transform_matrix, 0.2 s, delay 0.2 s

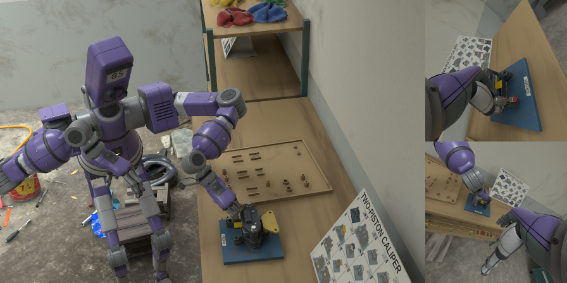R 482 -55 1089, 0 1 -100, 67 74 0, 96, tips 15 -12 123, 21 106 124, 4 106 125, -13 107 122. L 575 263 912, -2 41 -91, -99 -15 -5, 12, tips 15 -28 124, 15 -66 125, 7 -44 73, -10 -40 65. Base. Camera 1690 -211 2014, -78 30 -55, 40 91 -7
right matrix: -0.739 0.674 0.000 0.482 0.674 0.739 0.006 -0.055 0.004 0.004 -1.000 1.089; gripper: 0.096; thumb: 0.015 -0.012 0.123; index: 0.021 0.106 0.124; middle: 0.004 0.106 0.125; ring: -0.013 0.107 0.122
left matrix: 0.157 -0.987 -0.019 0.575 -0.900 -0.151 0.410 0.263 -0.407 -0.048 -0.912 0.912; gripper: 0.012; thumb: 0.015 -0.028 0.124; index: 0.015 -0.066 0.125; middle: 0.007 -0.044 0.073; ring: -0.010 -0.040 0.065
base: 0.000 0.000 0.000

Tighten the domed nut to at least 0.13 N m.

right matrix: -0.739 0.674 0.000 0.481 0.674 0.739 0.007 -0.054 0.004 0.005 -1.000 1.089
left matrix: 0.143 -0.989 -0.027 0.575 -0.902 -0.142 0.408 0.264 -0.407 -0.034 -0.913 0.912; gripper: 0.008; thumb: 0.015 -0.032 0.124; index: 0.016 -0.062 0.125; ring: -0.010 -0.040 0.066
